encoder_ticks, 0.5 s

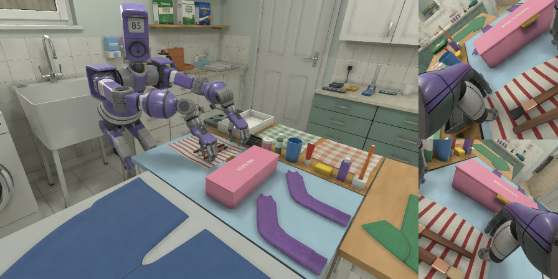R joints 125 18 -89 49 68 -59 40, 765 -114 38, 0 4 -100, 100 -3 0, 35, tips 15 22 124, 21 72 125, 4 72 125, -12 72 122. L joints 119 10 -70 41 55 -63 31, 772 77 39, 0 -3 -100, -100 3 0, 35, tips 15 -22 124, 21 -72 125, 4 -72 125, -12 -73 122. Torso joints 270. Base. Camera 1329 -759 542, -59 68 -45, 75 66 3
3471,2249,1036,2609,2817,1380,2508,35,15,22,124,21,72,125,4,72,125,-12,72,122,3401,2157,1251,2516,2671,1328,2400,35,15,-22,124,21,-72,125,4,-72,125,-12,-73,122,270,0,0,2048

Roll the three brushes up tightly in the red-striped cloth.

3445,2234,1037,2575,2811,1400,2492,35,15,22,124,21,72,125,4,72,125,-12,72,122,3382,2131,1252,2464,2664,1365,2382,35,15,-22,124,21,-72,125,4,-71,125,-12,-72,122,270,0,0,2048
